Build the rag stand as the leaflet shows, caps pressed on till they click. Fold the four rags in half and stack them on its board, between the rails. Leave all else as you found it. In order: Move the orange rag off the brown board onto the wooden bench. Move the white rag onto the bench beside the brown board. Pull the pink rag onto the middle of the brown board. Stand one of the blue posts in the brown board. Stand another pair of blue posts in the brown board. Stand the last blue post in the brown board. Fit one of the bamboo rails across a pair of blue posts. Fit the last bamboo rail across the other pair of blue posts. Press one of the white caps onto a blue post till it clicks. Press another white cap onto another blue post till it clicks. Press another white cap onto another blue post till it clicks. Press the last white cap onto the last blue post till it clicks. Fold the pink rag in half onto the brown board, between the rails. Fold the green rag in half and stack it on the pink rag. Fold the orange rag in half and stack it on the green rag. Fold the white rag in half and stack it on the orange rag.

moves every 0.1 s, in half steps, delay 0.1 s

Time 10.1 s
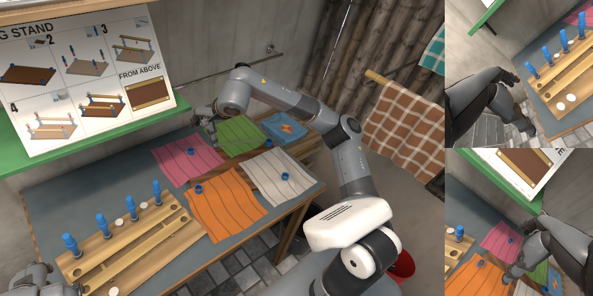C545 R498659421501600500442501581096t517487622i529606624m506607625r482607621e597638406 L415682308500600500559500419096t517513622i529394623m506393625r482393621e458700236

hold
R500494500 L500494500
R500482500e500484500 L500484500e500484500
R500468500e500466500 L500468500e502468500
R502456498e500456500 L502454498e500456500
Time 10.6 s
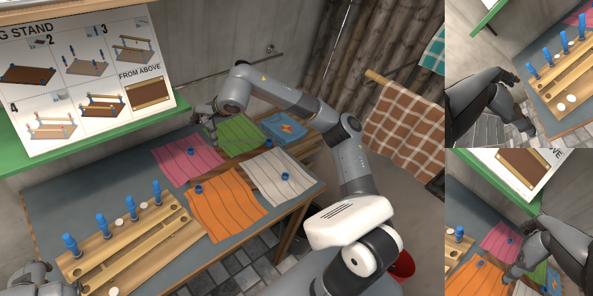C545 R497656421501600500442501581096t517487622i529606624m506607625r482607621e596637406 L414680308500600500559500419096t517513622i529394623m506393625r482393621e458699236

R502446498e498454500 L502446498e494452502
R500450500e498456500 L500452500e496454502
R500458500e500458500 L498458500e498458500
R500462502e500460500 L500462500e500460500
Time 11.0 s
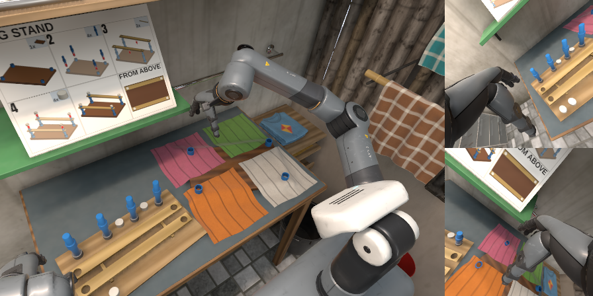C545 R498645421501600500442500581096t517487622i529606624m506607625r482607621e596627406 L415669307500600500559500419096t517513622i529394623m506393625r482393621e457689237

R500462500e500462500 L500460500e500462500
R500462500e500462500 L502460500e500462500
R500464500e500462500 L500464500e502462500
R500468500e502464500 L500470500e506464496
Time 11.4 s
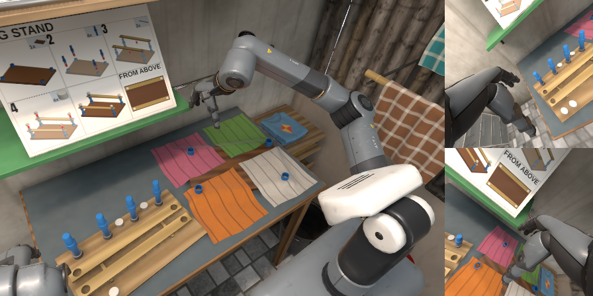C545 R497637421501600500442501581096t517487622i529606624m506607625r482607621e596618406 L415660307500600500559500419096t517513622i529394623m506393625r482393621e457680237

R500482500e504476502 L500484500e508476497
hold
hold
R500500500
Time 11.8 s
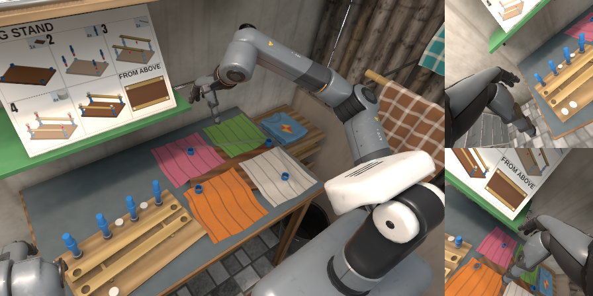C545 R498634421501600500442500581096t517487622i529606624m506607625r482607621e596613406 L415658307500600500559500419096t517513622i529394623m506393625r482393621e459675236

hold
hold
B500500495
B500500483
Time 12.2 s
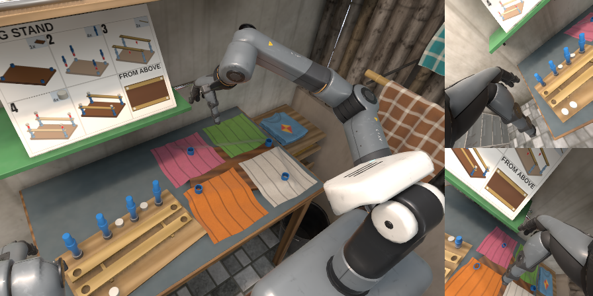C545 R498634421501600500442501581096t517487622i529606624m506607625r482607621e596613406 L415658308500600500559500419096t517513622i529394623m506393625r482393621e459675236

B500500466
R504500502 L502498504 B500500450
R508500504 L504498506 B500500438
B500500432
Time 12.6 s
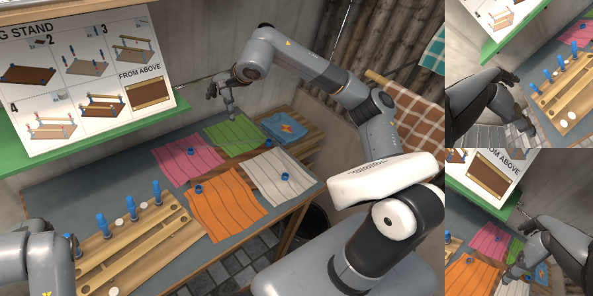C545 R517634429501600500453501589096t517487622i529606624m506607625r482607621e613613401 L419658328501600500547500412096t517513622i529394623m506393625r482393621e453675251

L504498502 B500500431
B500500434
B500500440
L498500498 B500500451
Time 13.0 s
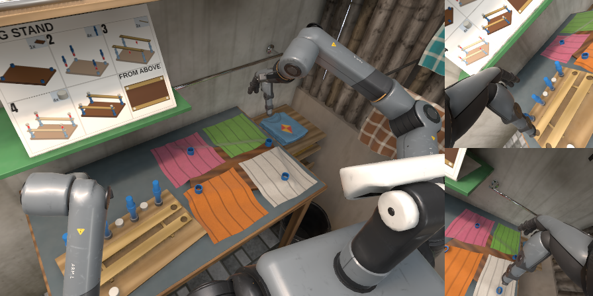C545 R543634435501600500470501595096t517487622i529606623m506607625r482607621e630613392 L429657354500600500531500405096t517513622i529394623m506393625r482393621e449675269

B500500466
L498500498 B500500483
R494498498 L496500496
R492498498
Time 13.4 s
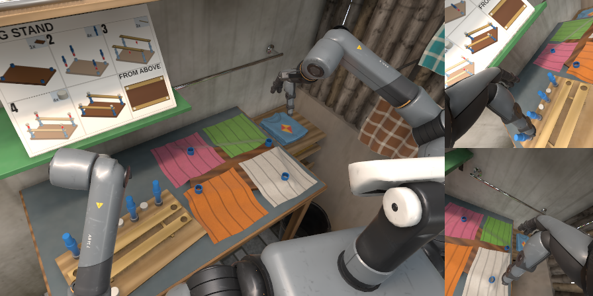C545 R557634437500600500478501598096t517487622i529606624m506607625r482607621e642613384 L436657365500600499522499403096t517513622i529394623m506393625r482393621e448675282

hold
hold
hold
hold
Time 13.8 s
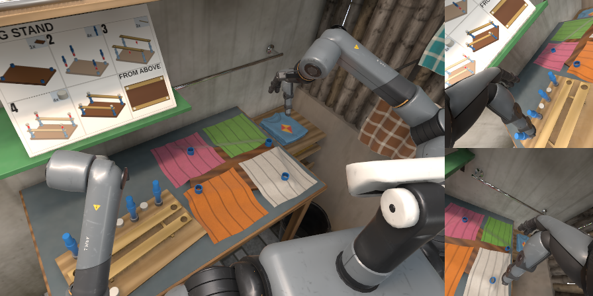C545 R556634436501600500478501598096t517487622i529606623m506607625r482607621e641613384 L435657364500600500523500403096t517513622i529394623m506393625r482393621e448675282

hold
hold
R498500500
R492502496498500506500
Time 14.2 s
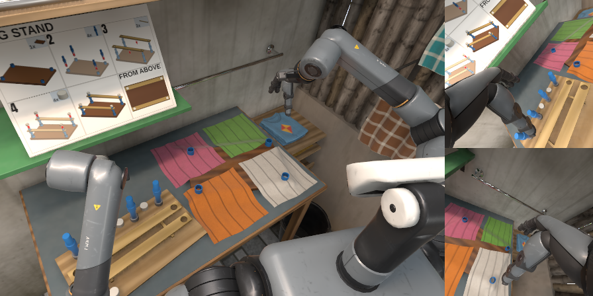C545 R556634436501600500478501598096t517487622i529606623m506607625r482607621e641613384 L435657364500600500523500403096t517513622i529394623m506393625r482393621e448675282

R483506491493502514500
R471510484489502521500e504510500
R457514477484504531500e504510500
R446512471480506539500e504520502
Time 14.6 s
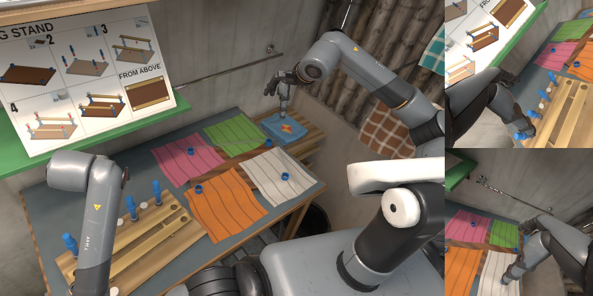C545 R550635433488599493479504598096t517487622i529606623m506607625r482607621e641614384 L435657364500600500523500403096t517513622i529394623m506393625r482393621e448675282

R438508464471508548500e506526502
R433502458462512556500e508526500
R431492452454516563500e508534500
R431478450444520569500e508540500
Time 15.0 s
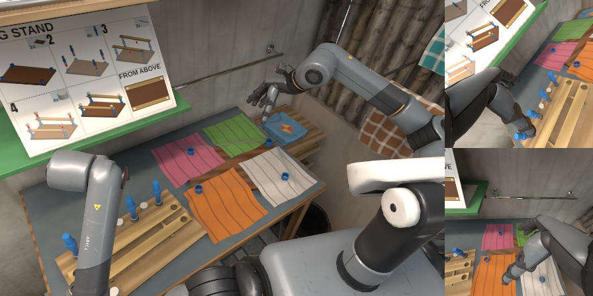C545 R535636424452584474483520596096t517487622i529606623m506607625r482607621e642619385 L435657364500600500523500403096t517513622i529394623m506393625r482393621e448675282

R435464456431526572500e510542499
R442448464417530575500e510542497
R455436479405534576500e512544495
R470430500395536576500e512550493
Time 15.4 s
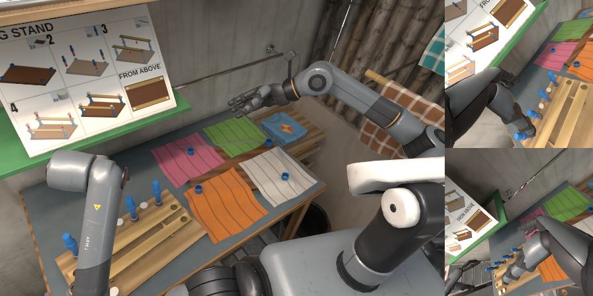C545 R519622414410516459478566572096t517487622i529606623m506607625r482607621e645630384 L435657364500600500523500403096t517513622i529394623m506393625r482393621e448675282

R485436519383536573500e506550494
R494448536375534570500e506550492
R497468546370532568500e500548494
R491490548366528564500e492544498
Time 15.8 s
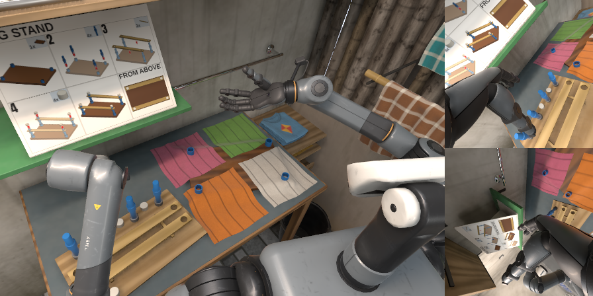C545 R516609421412452495452586516096t517487622i529606623m506607625r482607621e646637384 L435657364500600500523500403096t517513622i529394623m506393625r482393621e448675282

R485514545366526558500e484538501
R485540541366524554500
R486564537365524552500
R488590531365526548500e478532501
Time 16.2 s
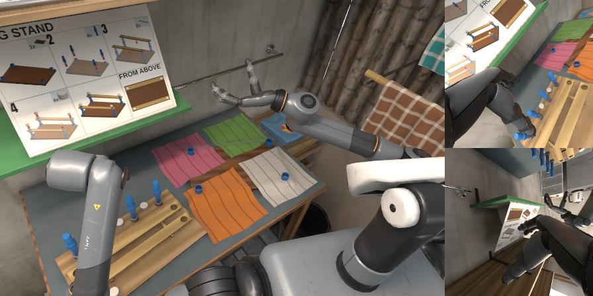C545 R514614433441452565419542458096t517487622i529606623m506607625r482607621e643646383 L435657364500600500523500403096t517513622i529394623m506393625r482393621e448675282

R491612519367528544500e478528501
R494626502371530540500e480530499
R495636486378534534500e480528499
R498640470386538529500e480528497
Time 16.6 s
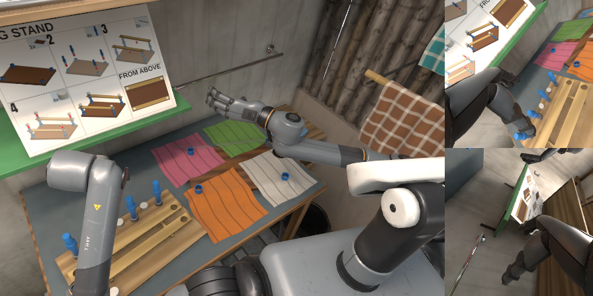C545 R513645437467530590408468477096t517487622i529606623m506607625r482607621e637654383 L435657364500600500523500403096t517513622i529394623m506393625r482393621e448675282

R501638454394540523500e480526497
R506630440403542518500e482522497
R510622435413542511500e482520497
R514608431424540505500e482518497
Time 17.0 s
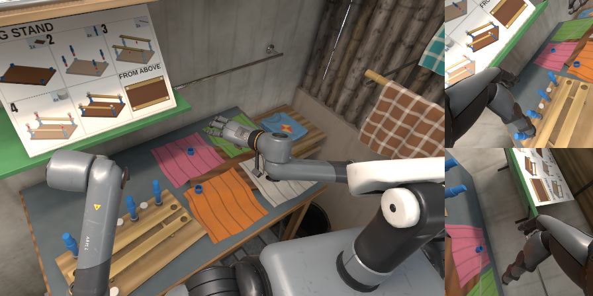C545 R515672426481578559414457529096t517487622i529606623m506607625r482607621e634659383 L435657364500600500523500403096t517513622i529394623m506393625r482393621e448675282

R516594429434540500500e484518497
R518578431444536497500e484516497
R518566437454532495500e488512497
R519552445464528494500e490510497
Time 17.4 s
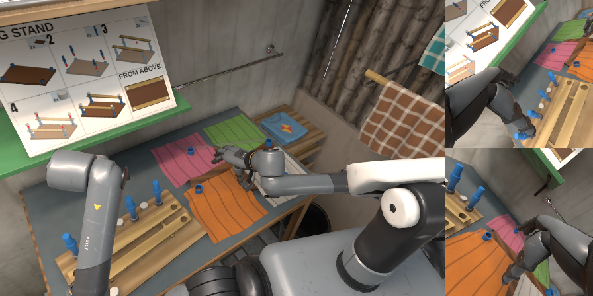C545 R519693409493598521429481567096t517487622i529606623m506607625r482607621e631663382 L435657364500600500523500403096t517513622i529394623m506393625r482393621e448675282

R517540455472524492500e490508497
R512530465478518495500e492506500
R509518477486512495500
R505508488492504498500
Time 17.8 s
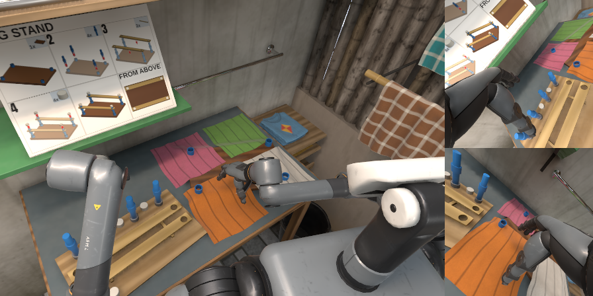C545 R523701399499600502441498581096t517487622i529606623m506607625r482607621e629665381 L435658364500600500523500403096t517513622i529394623m506393625r482393621e448675282

R502502496
R502502500500500500500
R500500500
hold
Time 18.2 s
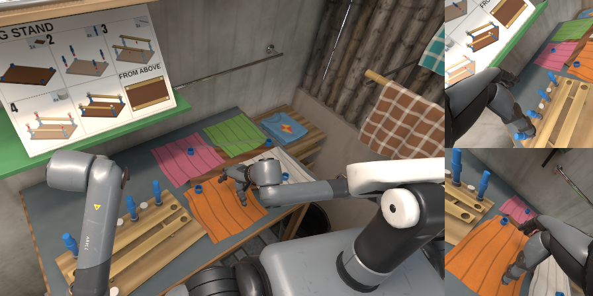C545 R523702398500600500442500581096t517487622i529606623m506607625r482607621e629665381 L435657364500600500523500403096t517513622i529394623m506393625r482393621e448675282

hold
R500508500t500501500i500499500m500499500r500499500
R500518500t500506502i499494501m500493500r501493500
R500528500t500511501i499489501m500488500r501488500
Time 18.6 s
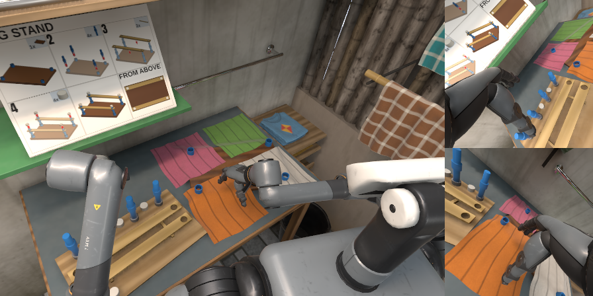C545 R523703398500600500442500581096t517488622i529605624m506606625r482606621e629666381 L435657364500600500523500403096t517513622i529394623m506393625r482393621e448675282

R500534500t500514501i499486501m500488500r501488500
R500538500t500513500i499488500m500488500r501488500
R502540500t500511500i499489500m500488500r501488500
R502540500500500498500t500511500i499490500m500488500r501488500
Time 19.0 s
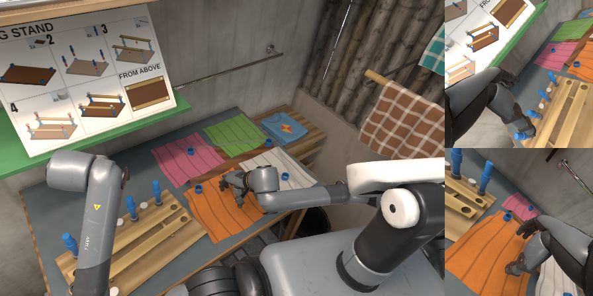C545 R523711398500600500441500581069t517504624i527588625m506590625r484590621e629668379 L435657364500600500523500403096t517513622i529394623m506393625r482393621e448675282

R500538502t500505500i500498500m500499500r501494500e498506496
R500538500t500514499i500493500m500498500r500496500
R500538500t500502500i500498500m500497500
R500534498t500507499i500494499m500495499
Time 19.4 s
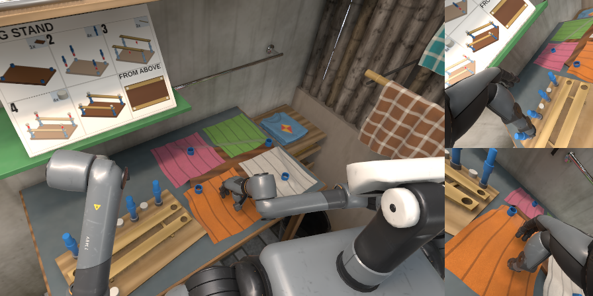C545 R523719399501600500442500581049t517516623i527580625m506584625r484581621e629671377 L435657364500600500523500403096t517513622i529394623m506393625r482393621e448675282

R502530500t500496500i500501500m500497500
R500522500i500501500
R500516500
hold
